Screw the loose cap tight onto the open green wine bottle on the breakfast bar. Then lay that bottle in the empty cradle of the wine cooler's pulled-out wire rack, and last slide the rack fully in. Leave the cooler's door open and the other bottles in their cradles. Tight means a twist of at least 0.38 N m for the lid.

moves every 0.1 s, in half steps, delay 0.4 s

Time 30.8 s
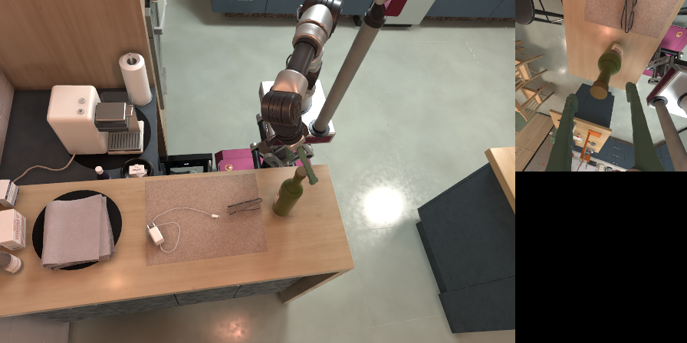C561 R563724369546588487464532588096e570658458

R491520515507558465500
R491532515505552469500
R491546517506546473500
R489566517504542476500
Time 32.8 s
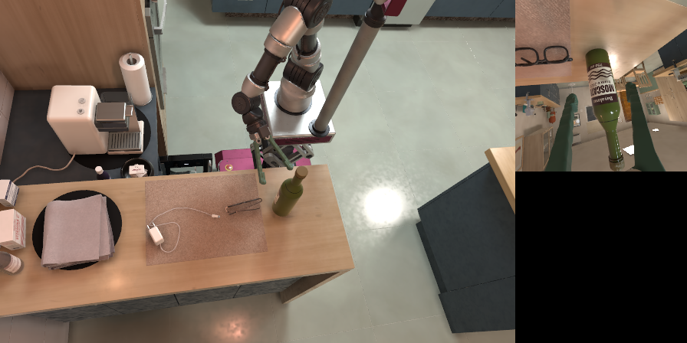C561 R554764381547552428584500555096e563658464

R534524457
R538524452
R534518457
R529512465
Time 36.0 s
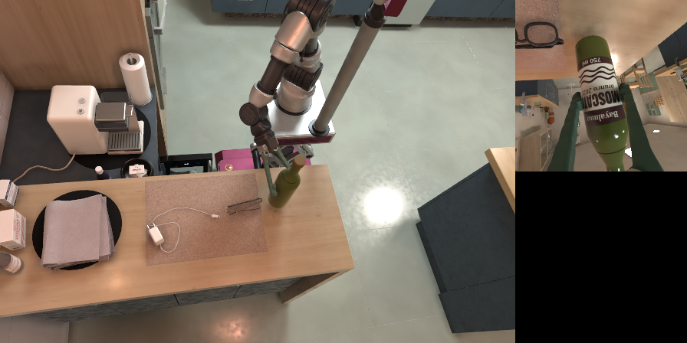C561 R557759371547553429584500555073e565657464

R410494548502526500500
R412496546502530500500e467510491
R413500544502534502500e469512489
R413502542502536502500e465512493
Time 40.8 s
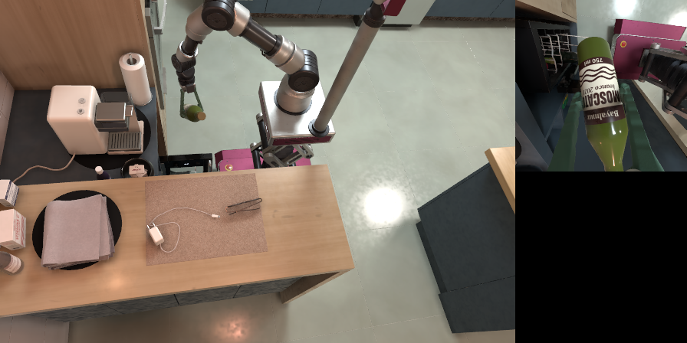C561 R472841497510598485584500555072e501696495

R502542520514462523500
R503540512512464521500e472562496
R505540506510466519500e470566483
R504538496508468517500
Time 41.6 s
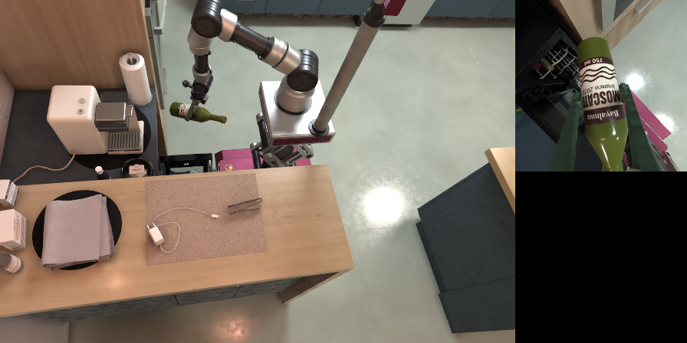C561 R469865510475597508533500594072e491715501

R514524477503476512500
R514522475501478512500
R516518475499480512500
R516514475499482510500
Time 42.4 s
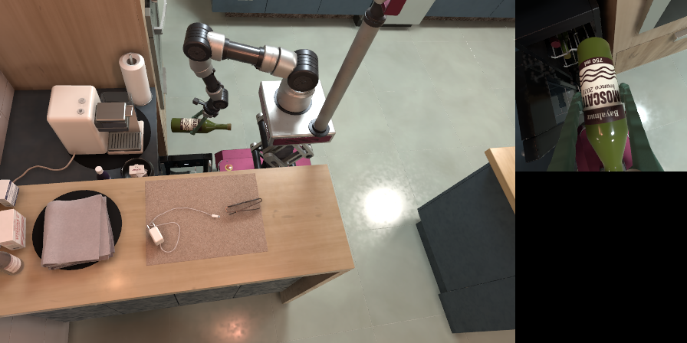C561 R472881501452588498496500600072e484740498

hold
R506494499
hold
hold
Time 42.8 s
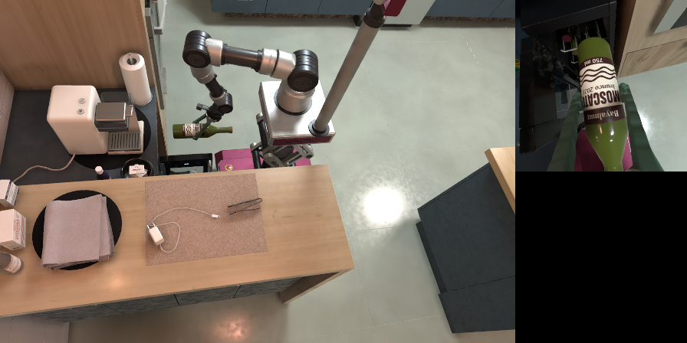C561 R474884496448585493487500599072e484745498

hold
R504494500
R504504500e500504496
R506516499e500516496
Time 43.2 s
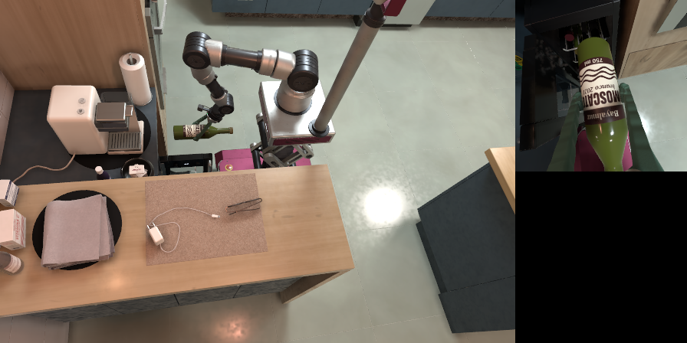C561 R474884496448585493486500599072e484745498

R506526501e500528496
R504532502e500534496
R502540502e500542496
R504540500e499542494
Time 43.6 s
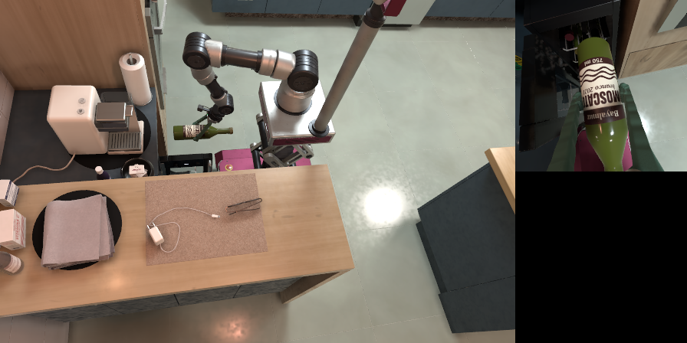C561 R474886496448585493486500599072e484748498

R504530500e499532494
R504522500e502524496
R506526501e502528496
R504536502e499538494
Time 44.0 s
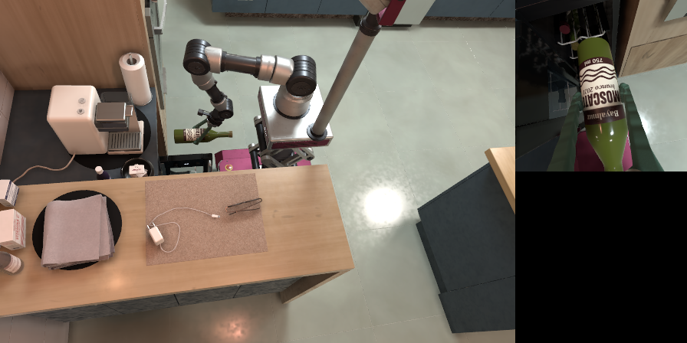C561 R474896496448585493486500599072e484758498

R502530500e499532494
R504524500e499526494
R506526499e499528494
R504528500e500530496
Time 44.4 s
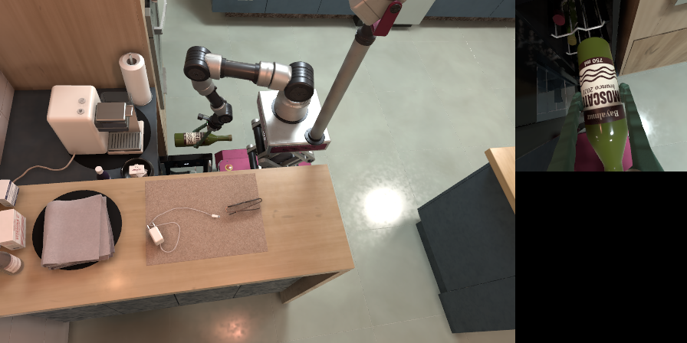C561 R474904496448585493486500599072e484767498

R504530502e500532496
R506528501e500530496
R504528500e500532496
R504524500e500526496
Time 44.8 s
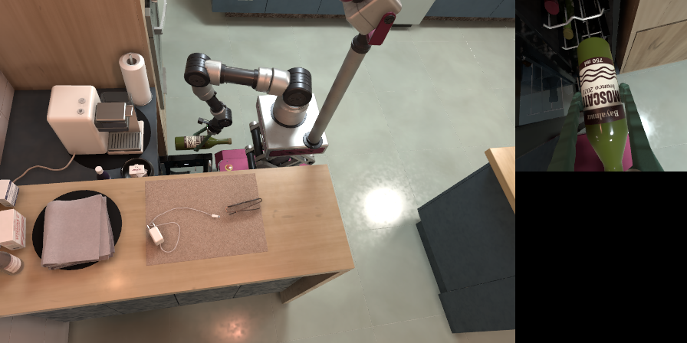C561 R474912496448585493486500599072e484774498

R504526500e499528494
R504528502e500530496
R502528502e500532496
R504524502e500526496
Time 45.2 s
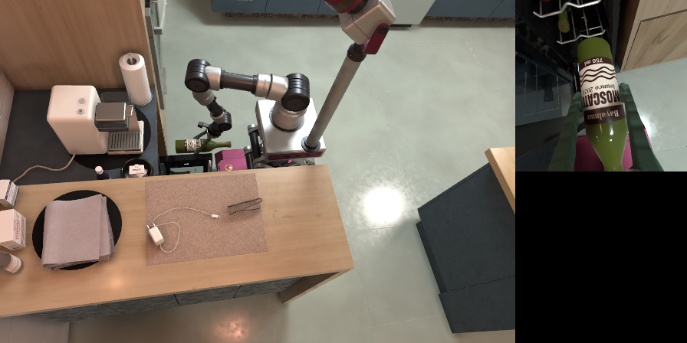C561 R474920496448585493486500599072e484782498

R504526500e500528496
R504524500e502526496
R504516500e499518494
R504504500e501510492
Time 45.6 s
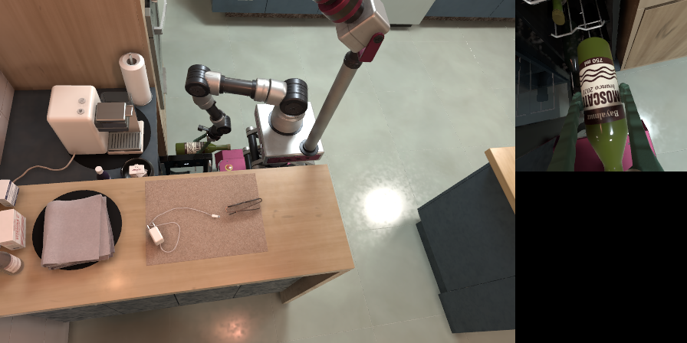C561 R474928496448585493486500599072e484789498

Re500498496
R504496502
hold
hold
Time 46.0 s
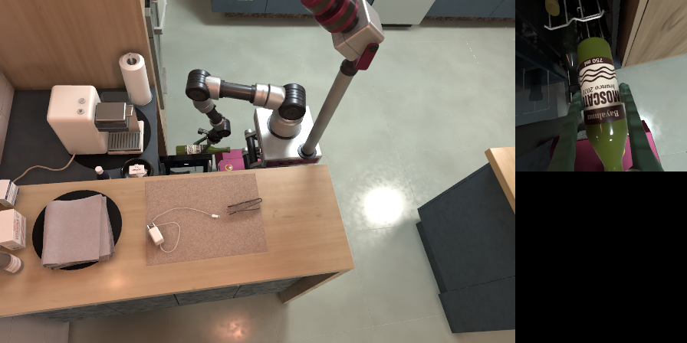C561 R474933496448585493486500599072e484794498

hold
R498498500
R490506499
R478516500500498502500
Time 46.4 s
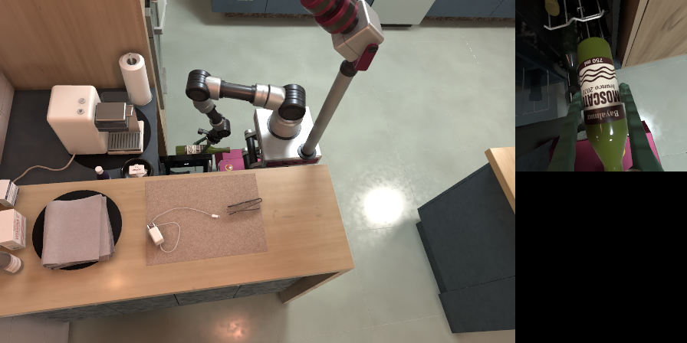C561 R474934496448585493486500599072e484795498

R466526501
R456534500500498502500
R450538498
R446538499498500504500
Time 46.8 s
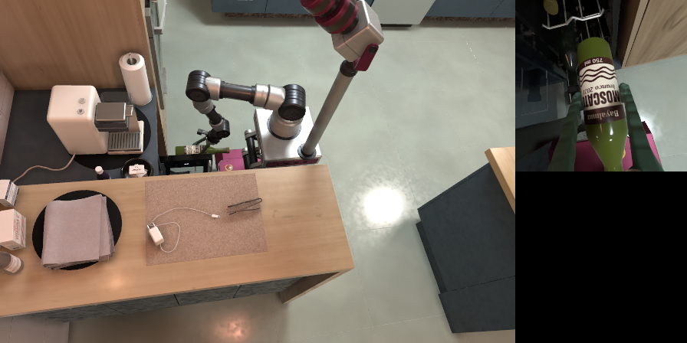C561 R472936496448585493486500599072e484797498

R444536497
R444526497500498502500
R439514493500498502500
R435506492
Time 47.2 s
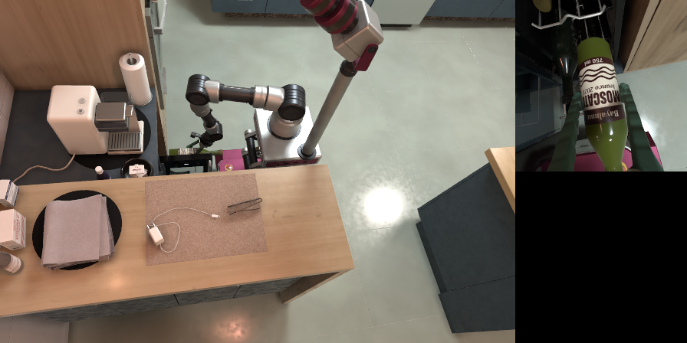C561 R461945496447585492485500599072e484804498

R433500490500500502500
R431496488
R437496487
R445498491
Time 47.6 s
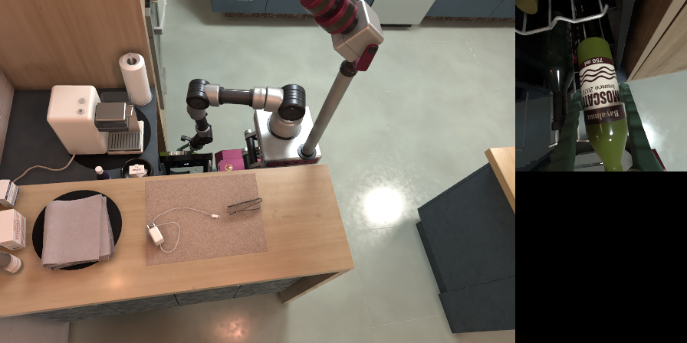C561 R447953495446584491484500599072e484810498

R453498492
R467500495
R482502496
R494502497
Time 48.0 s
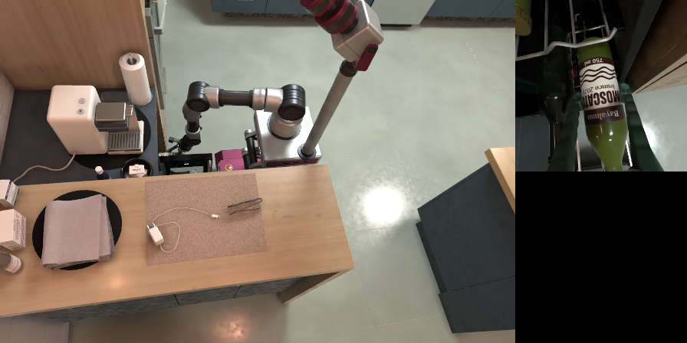C561 R431954492446584491484500599072e484812497

R502504496
R506506495
hold
R509506493
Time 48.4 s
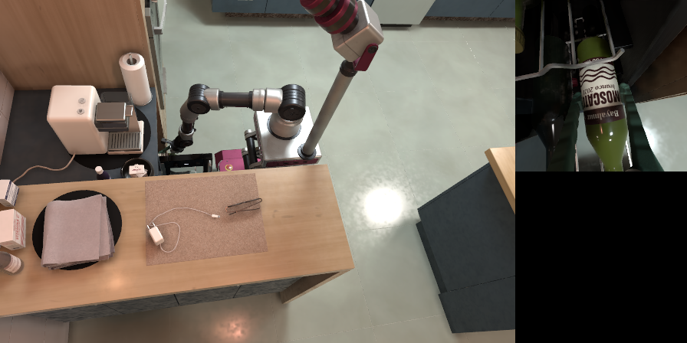C561 R424956492446584491483499599072e485815497

hold
hold
R508502495
R506506497500502500510
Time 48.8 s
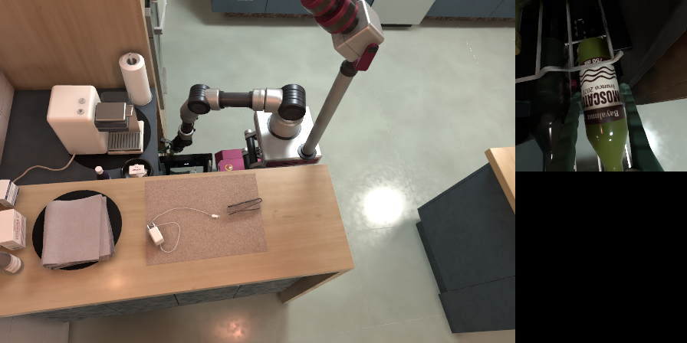C561 R423957492446583491483500599072e485816498

hold
hold
hold
hold
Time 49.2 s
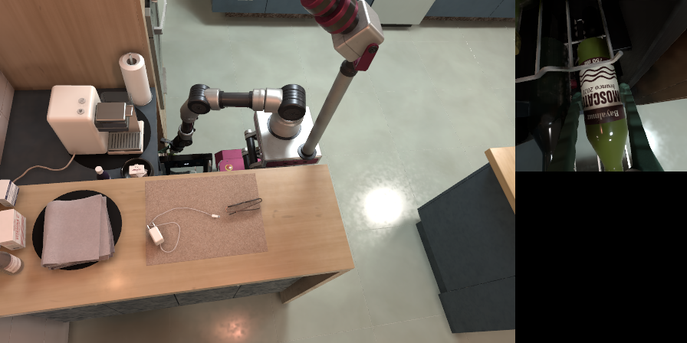C561 R423957493445583491484500599072e485816498

R508494501
R512486503
R518474504
R524466504
